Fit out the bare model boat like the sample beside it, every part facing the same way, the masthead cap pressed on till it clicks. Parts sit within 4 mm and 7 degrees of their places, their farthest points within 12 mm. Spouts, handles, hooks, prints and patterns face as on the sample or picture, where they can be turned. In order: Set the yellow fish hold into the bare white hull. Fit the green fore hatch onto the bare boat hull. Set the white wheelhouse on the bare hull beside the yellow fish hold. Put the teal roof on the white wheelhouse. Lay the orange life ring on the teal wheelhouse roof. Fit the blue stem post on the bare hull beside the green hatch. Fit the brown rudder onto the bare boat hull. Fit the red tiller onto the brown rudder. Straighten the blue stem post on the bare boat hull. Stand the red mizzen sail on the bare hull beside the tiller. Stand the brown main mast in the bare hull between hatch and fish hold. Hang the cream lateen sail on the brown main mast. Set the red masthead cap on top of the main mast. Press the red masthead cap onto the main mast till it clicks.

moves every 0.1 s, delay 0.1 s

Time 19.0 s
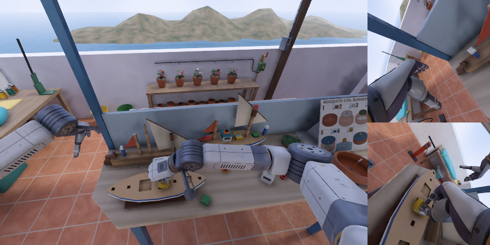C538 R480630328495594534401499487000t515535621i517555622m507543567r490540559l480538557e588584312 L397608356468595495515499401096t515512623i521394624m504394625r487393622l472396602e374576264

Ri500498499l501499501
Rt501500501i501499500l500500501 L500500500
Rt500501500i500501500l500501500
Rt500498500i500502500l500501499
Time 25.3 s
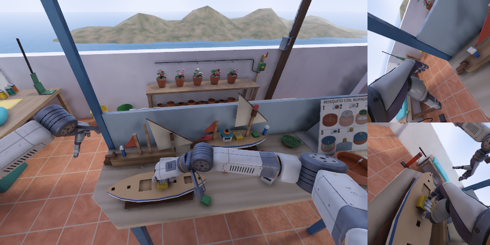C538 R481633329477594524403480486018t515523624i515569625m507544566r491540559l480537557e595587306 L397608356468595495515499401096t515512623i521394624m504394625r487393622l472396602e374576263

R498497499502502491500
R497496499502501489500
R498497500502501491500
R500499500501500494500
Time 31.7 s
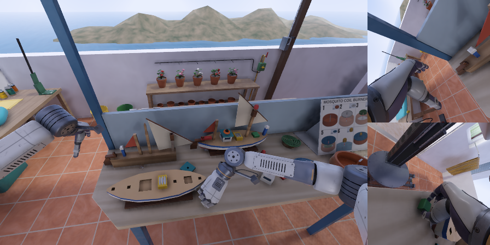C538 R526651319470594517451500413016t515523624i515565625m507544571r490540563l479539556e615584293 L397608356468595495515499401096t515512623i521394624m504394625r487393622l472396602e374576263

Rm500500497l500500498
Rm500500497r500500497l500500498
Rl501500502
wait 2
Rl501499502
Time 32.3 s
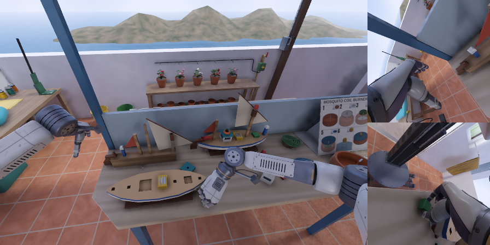C538 R526651319470594517451500413016t515523624i515565626m507544567r491540559l480539556e615584293 L397608356468595495515499401096t515512623i521394624m504394625r487393622l472396602e374576263

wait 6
R500492500e502493502
R500483500500501500500
R499473500500506500500
R499468499499512499500
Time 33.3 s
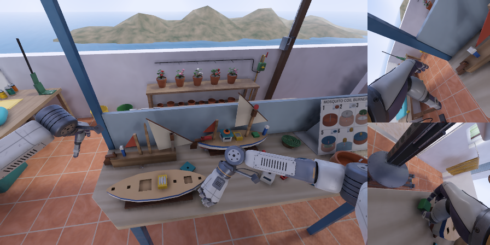C538 R526648319470594517451500413016t515523624i515565626m507544567r491540559l480538557e615582293 L397608356468595495515499401096t515512623i521394624m504394625r487393622l472396602e374576263

R499465499498517499500
R499464500498520499500
R497466500498521499500
R495467502498521499500
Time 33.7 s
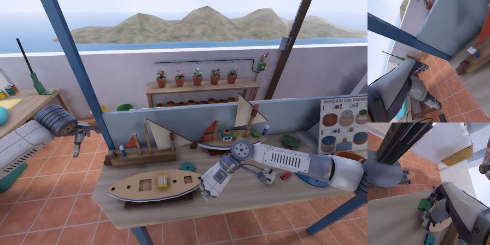C538 R525636319476595521434500424016t515523624i515565626m507544567r491540559l480538557e620576291 L397608356468595495515499401096t515512623i521394624m504394625r487393622l472396602e374576263

R490474505498521499500
R485480510498522499500e498491506
R478490515498522499500e491496513
R473495519498522499500e485500518
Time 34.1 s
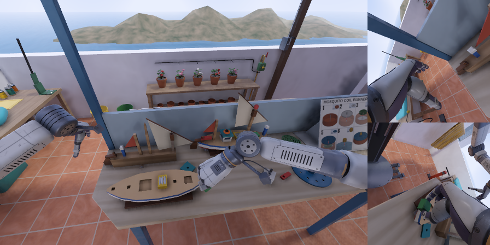C538 R522625321484596524416499446016t515523624i515565626m507544567r491540559l480538557e622572291 L397608356468595495515499401096t515512623i521394624m504394625r487393622l472396602e374576263

R470499520498521499500e478504522
R470500520498521499500e478505521
R473506518499519499500e478506519
R478512514499516500500
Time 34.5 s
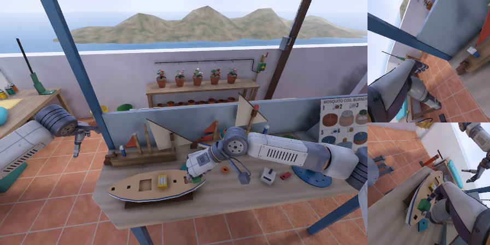C538 R512624328492596525404500472016t515523624i515565626m507544567r491540559l480538557e614573298 L397608356468595495515499401096t515512623i521394624m504394625r487393622l472396602e374576263

R488518509499509500500
R495518504
R500512501500501500500
hold
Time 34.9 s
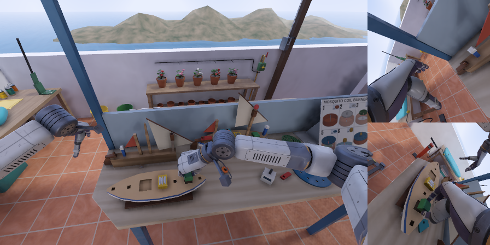C538 R506630333497597524401500486016t515523624i515565626m507544567r491540559l480538557e609576302 L397608356468595495515499401096t515512623i521394624m504394625r487393622l472396602e374576263

hold
R500500499
hold
R500501500
R500503500501500499500
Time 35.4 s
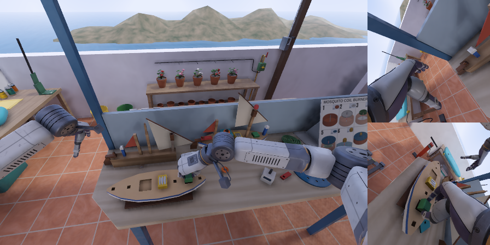C538 R506631332497597525401500487016t515523624i515565626m507544567r491540559l480538557e609577302 L397608356468595495515499401096t515512623i521394624m504394625r487393622l472396602e374576263

R500505499
R500505499
R500504500
R500502502
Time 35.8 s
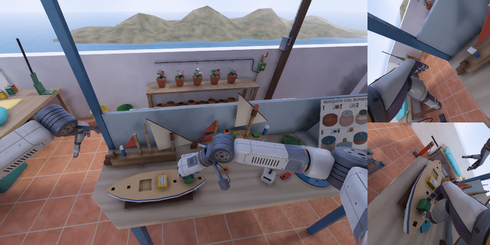C538 R506632332497597525401501487016t515523624i515565626m507544567r491540559l480538557e609577302 L397608356468595495515499401096t515512623i521394624m504394625r487393622l472396602e374576263

R500502502502500500500
R500503500505500501500
R500505498507500501500
R500506497507500501500
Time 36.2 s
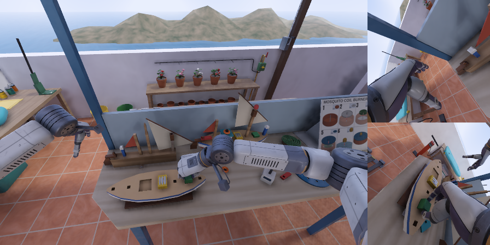C538 R506633333497596528401501487016t515523624i515565626m507544567r491540559l480538557e609578301 L397608356468595495515499401096t515512623i521394624m504394625r487393622l472396602e374576263

R500505497505500501500
hold
hold
hold
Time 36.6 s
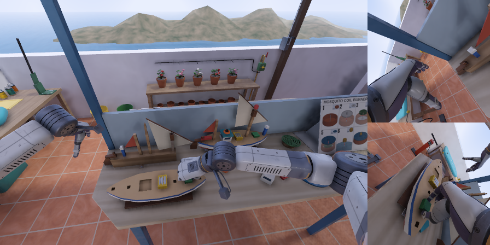C538 R506635332496594535401500487016t514523624i515565626m507544567r491540559l480538557e610580300 L397608356468595495515499401096t515512623i521394624m504394625r487393622l472396602e374576263

Rt500508499i501492498l500499501
R500500500500500500500t501500500i500500501l500500501
Rt500498500i500502500l500501500
R500500500t500496500i500504500l500501499
R500497499t500491500i500513499m500500502r500500502l500500501
R500491498t500480499i500527498m500501503r500500504
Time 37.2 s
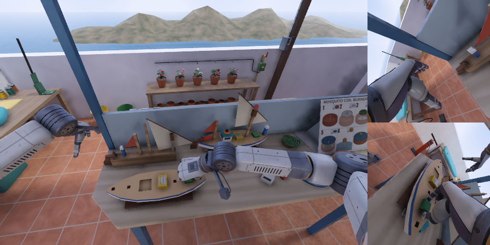C538 R506635332496594535401500487020t514520625i515567626m507544567r491540559l479538557e610580300 L397608356468595495515499401096t515512623i521394624m504394625r487393622l472396602e374576263

R501480497t501481499i501526498m500500505
R504473496t501489500i501514500m500500505r500500504l500501501
R519475500497504501500i500503500
R537484504492508502500l500501501
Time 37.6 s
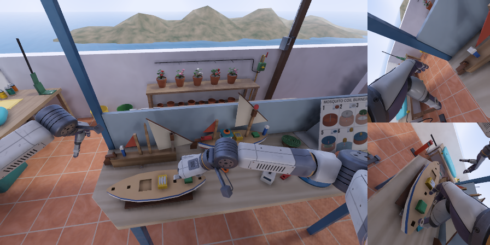C538 R507628331496594535401500487054t515500624i516595625m507544572r491540563l479538558e611577300 L397608356468595495515499401096t515512623i521394624m504394625r487393622l472396602e374576263

R551494510489512503500r499500502
R556501511488513503500
R558505513488513503500r500500501e530484466
R557505512488513503500
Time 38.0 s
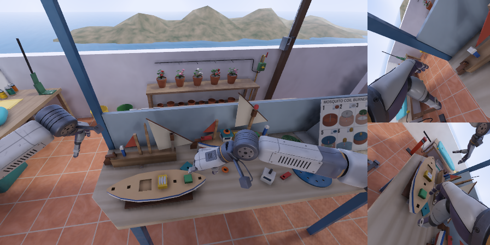C538 R523625333496597524400496501054t515500625i515594625m507544574r490540566l479539560e623571289 L397608356469595495515499401096t515512623i521394624m504394625r487393622l472396602e374576263

R558506513488513503500
R558506512487513503500m499500501
R559506513487513503500
R559506513488513503500
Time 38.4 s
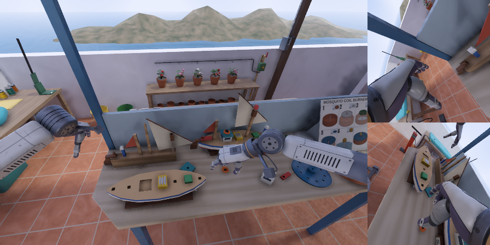C538 R546627337495600509402493519054t515500625i515594625m506544574r490540566l479539560e632566277 L397608356469595495515499401096t515512623i521394624m504394625r487393622l472396602e374576263

R558506513488513503500
R558506512488513503500
R558506512487513503500
R558506512488513503500
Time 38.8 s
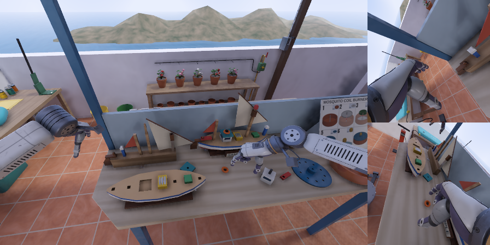C538 R568629341490599493407493537054t515500625i515594625m506544574r490540566l479539560e635564270 L397608356469595495515499401096t515512623i521394624m504394625r487393622l472396602e374576263

R558506512488513503500
R557507512488513503500
R550509510489511502500e497501507
R541512508491509502500
